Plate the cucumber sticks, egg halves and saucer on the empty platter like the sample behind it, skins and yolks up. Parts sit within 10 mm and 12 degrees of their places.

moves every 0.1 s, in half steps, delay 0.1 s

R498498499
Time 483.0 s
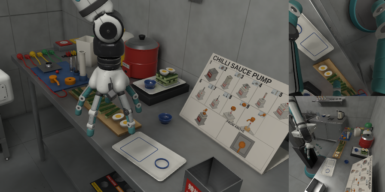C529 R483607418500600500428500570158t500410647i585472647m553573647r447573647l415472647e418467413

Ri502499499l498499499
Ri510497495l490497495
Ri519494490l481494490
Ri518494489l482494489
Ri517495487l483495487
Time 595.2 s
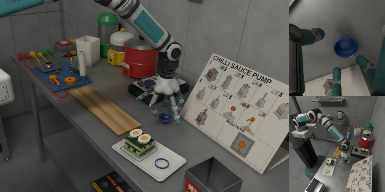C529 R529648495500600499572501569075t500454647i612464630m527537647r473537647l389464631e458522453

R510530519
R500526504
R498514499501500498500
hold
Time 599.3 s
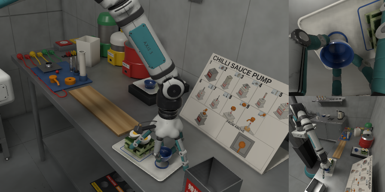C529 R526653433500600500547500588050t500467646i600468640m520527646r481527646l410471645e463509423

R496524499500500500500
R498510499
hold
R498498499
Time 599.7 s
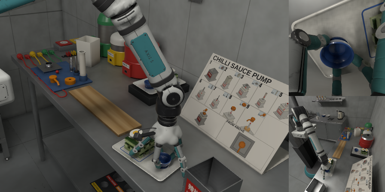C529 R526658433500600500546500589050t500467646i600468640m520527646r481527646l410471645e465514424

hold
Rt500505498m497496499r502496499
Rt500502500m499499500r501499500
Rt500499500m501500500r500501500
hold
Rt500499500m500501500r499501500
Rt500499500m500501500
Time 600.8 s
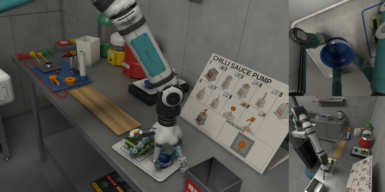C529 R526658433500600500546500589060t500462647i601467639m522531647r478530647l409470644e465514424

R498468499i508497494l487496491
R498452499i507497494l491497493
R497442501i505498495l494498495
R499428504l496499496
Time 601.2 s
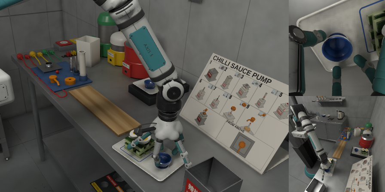C529 R526652433500600500547500589067t500458647i610464632m524533647r476533647l392465633e463509423

R501418509i502500498
R502416518i504499496
R504420527i504499496
R508438535
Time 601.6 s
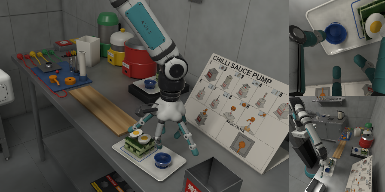C529 R526635435500600500547500588067t500458647i610464632m524533647r476534647l388464629e457498423

R509460538
R508480535
R504494527
R501498513
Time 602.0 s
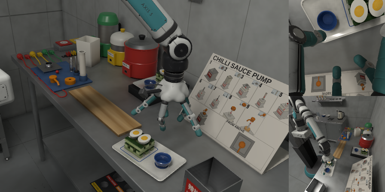C529 R528625443500600499546500589067t500458647i610464632m524533647r476534647l388464629e454495426

R499498504
hold
hold
hold
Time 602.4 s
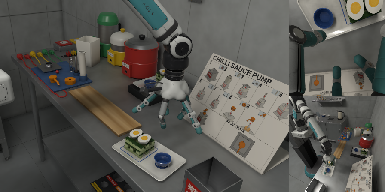C529 R529625445500600500547500589067t500458647i610464632m524533647r476534647l388464629e454496427

hold
hold
hold
hold
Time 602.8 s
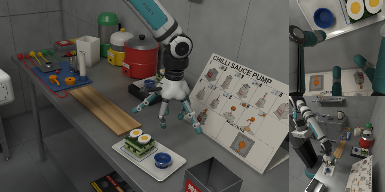C529 R529625445500600500547500589067t500458647i610464632m524533647r476534647l388464629e454496427

hold
hold
hold
hold
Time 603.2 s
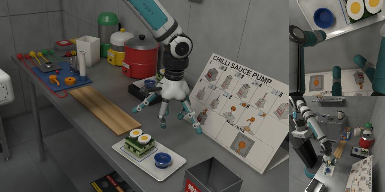C529 R529625445500600500547500589067t500458647i610464632m524533647r476534647l388464629e454496427

done
